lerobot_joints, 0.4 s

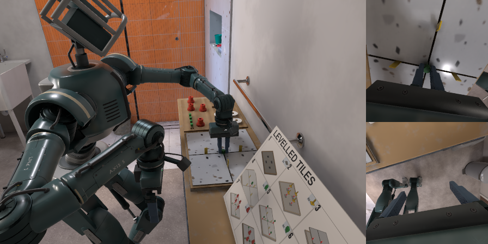R joints 65 75 -59 134 90 -99 48, 319 -286 129, -1 0 -100, 16 -99 0, 110. L joints 79 28 -88 88 80 -85 -18, 496 108 37, 1 -1 -100, -98 -20 -1, 16. Torso joints 367. Base. Camera 494 -786 635, -16 87 -46, 99 15 -5
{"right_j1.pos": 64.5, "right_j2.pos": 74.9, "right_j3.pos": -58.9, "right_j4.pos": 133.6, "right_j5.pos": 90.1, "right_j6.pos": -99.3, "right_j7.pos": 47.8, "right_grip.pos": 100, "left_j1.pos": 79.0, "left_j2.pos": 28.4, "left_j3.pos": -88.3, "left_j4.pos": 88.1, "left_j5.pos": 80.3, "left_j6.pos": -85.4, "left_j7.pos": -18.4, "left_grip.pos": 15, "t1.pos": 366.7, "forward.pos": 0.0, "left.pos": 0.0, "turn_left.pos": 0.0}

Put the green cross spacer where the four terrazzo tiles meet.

{"right_j1.pos": 64.6, "right_j2.pos": 74.9, "right_j3.pos": -58.9, "right_j4.pos": 133.6, "right_j5.pos": 90.1, "right_j6.pos": -99.3, "right_j7.pos": 47.8, "right_grip.pos": 100, "left_j1.pos": 79.0, "left_j2.pos": 28.4, "left_j3.pos": -88.3, "left_j4.pos": 88.1, "left_j5.pos": 80.3, "left_j6.pos": -85.4, "left_j7.pos": -18.4, "left_grip.pos": 28, "t1.pos": 366.7, "forward.pos": 0.0, "left.pos": -0.1, "turn_left.pos": 0.0}
